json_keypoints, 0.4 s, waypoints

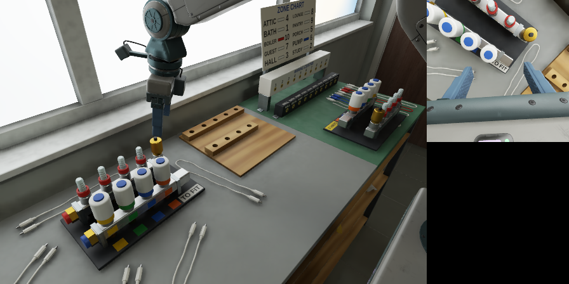R 659 198 245, 12 10 -99, 66 -75 0, 80. Base. Camera 189 502 571, 57 -58 -58, -71 -70 0
{"arm": {"points": [644.5, 185.9, 363.6, 626.1, 235.9, 244.9, 692.5, 160.5, 245.4]}, "base": [0.0, 0.0, 0.000]}

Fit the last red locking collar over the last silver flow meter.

{"arm": {"points": [637.4, 183.5, 363.1, 618.2, 233.1, 244.4, 684.7, 157.9, 244.6]}, "base": [0.1, 0.0, 0.000]}
